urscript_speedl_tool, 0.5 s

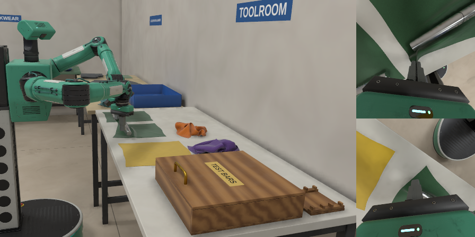R -264 477 1663, 1 100 1, -87 0 50, 0. L -332 477 1890, 0 100 0, -43 0 -90, 2. Base. Camera 1378, 1 24 97, 100 -4 0

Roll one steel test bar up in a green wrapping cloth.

speedl(in_tool([-0.026, -0.025, -0.009, 0.00, 0.00, 0.00]), a=5) # right
rq_move(255) # right
speedl(in_tool([0.026, -0.021, -0.007, 0.00, 0.00, 0.00]), a=5) # left
rq_move(255) # left
set_base([0.000, 0.000, 0.000])
